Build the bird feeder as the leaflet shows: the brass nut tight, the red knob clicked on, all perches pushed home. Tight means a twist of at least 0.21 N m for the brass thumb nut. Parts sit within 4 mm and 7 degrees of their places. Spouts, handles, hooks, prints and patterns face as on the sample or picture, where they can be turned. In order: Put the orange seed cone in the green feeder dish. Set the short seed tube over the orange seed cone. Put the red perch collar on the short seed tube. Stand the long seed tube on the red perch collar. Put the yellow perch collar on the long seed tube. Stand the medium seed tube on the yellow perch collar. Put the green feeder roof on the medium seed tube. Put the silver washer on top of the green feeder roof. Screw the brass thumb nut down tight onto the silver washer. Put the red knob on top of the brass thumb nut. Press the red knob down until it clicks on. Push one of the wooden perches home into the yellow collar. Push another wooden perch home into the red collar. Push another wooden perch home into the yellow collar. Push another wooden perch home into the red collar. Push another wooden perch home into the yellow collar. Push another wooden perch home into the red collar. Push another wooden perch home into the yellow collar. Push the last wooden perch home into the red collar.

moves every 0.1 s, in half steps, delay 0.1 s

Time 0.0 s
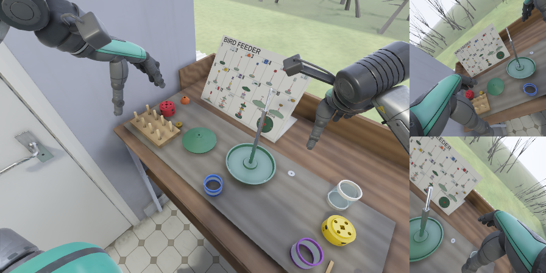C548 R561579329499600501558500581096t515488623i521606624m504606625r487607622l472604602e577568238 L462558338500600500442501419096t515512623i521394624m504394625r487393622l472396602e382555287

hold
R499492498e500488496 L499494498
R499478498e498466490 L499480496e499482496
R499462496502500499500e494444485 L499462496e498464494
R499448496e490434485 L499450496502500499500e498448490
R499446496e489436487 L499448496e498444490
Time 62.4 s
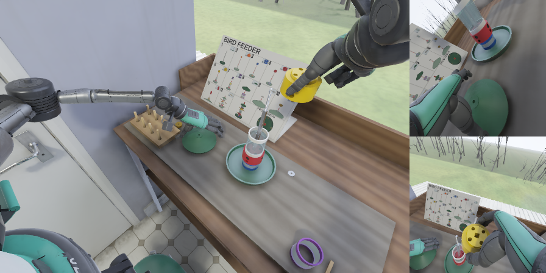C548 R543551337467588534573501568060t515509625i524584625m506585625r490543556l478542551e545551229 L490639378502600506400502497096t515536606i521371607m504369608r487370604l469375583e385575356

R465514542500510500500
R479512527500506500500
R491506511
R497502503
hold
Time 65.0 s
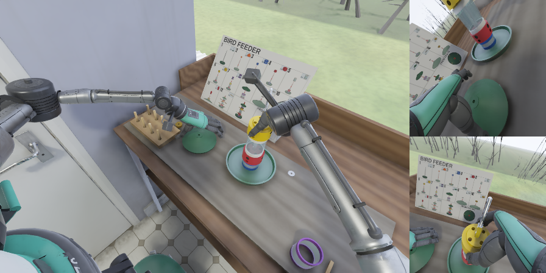C548 R535595347471590533576501565060t515509625i524584625m507585625r490543556l478542551e545567231 L490639378502600506400502497096t515536606i521371607m504369608r487370604l469375583e385575356

hold
hold
hold
R499500499501500501500t500516499i500492500m499493500
R499500499503500503500t500501500i500501500m500500501
R500500497503500503500t500499500m500501500
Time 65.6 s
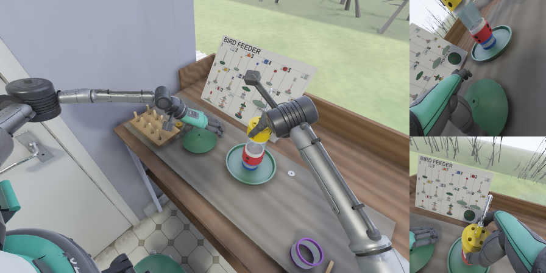C548 R535595347470589534576501565061t515509625i524584625m506585625r490543556l478542551e545568231 L490639378502600506400502497096t515536606i521371607m504369608r487370604l469375583e385575356

R501500499504500504500t500498500i500501500m500501500
Rt500498500i500501500m500501500
R501498499t500498500i500502500m500502500
R506492492499500499500t500492500i500508500m500509500r500499502l500499501
R512484484497500497500t500490500i499510500m500511500r500498506l501498505
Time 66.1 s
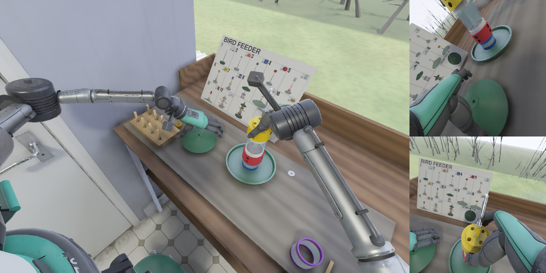C548 R535595346468588535576501565067t515506625i524587625m506588625r490543556l478542551e545569230 L490639378502600506400502497096t515536606i521371607m504369608r487370604l469375583e385575356

R524476470497500497500m500507500r500499505l500499504
R535474455497498497500t500497500r500499503l500499503
R541480438497496497500i500501500r500500502l500500502
R540494428499494499500r500500502e513492428
R533518421500490500500r500500502
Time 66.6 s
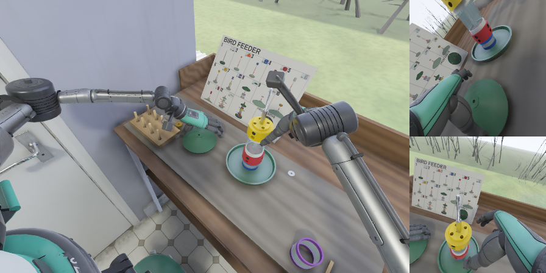C548 R543590335470590533575501566085t515497625i523597625m506597625r490541562l478540556e547567221 L490639378502600505400502497096t515536606i521371607m504369608r487370604l469375583e385575356

R526534416501488501500r500500502l500500502
R521546413500486503500r500500502
R520550412500484503500r500500502
R518552413501484501500l501500501
R518552413501486501500r500499501
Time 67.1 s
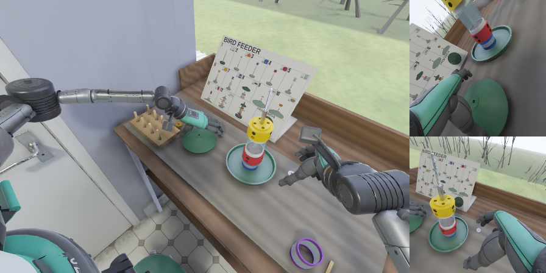C548 R550600313466589530566501575085t515497625i524597625m506597625r490541565l478540558e547569197 L490639378502600505400502497096t515536606i521371607m504369608r487370604l469375583e385575356

R518552413501486501500
R518552413501484501500l500499501
R518552413501484501500
R520552415499484501500
R518546422499486501500
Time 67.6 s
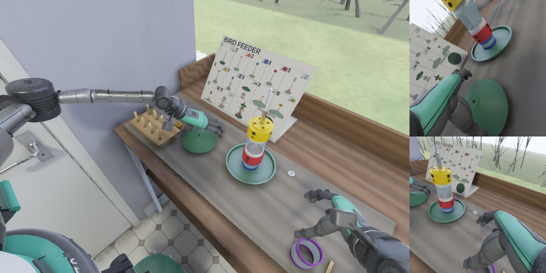C548 R554614290461588526556500583085t515497625i524597625m506597625r490540566l479539560e541568176 L490639378502600505400502497096t515536606i521371607m504369608r487370604l469375583e385575356

R516540434500488500500
R509528454500492500500
R504518472
R503508486500498500500
hold
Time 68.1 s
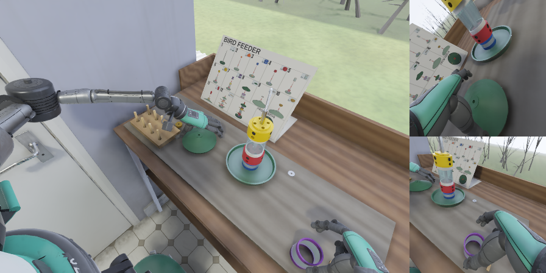C548 R557622277459588523550500587085t515497625i524597625m506597625r490540566l478539560e536565166 L490639378502600506400502497096t515536606i521371607m504369608r487370604l469375583e385575356

R500500500
hold
hold
R500510500t500504500i500495500m500495500
R500524500499498501500
R500536500i500495500m500495500
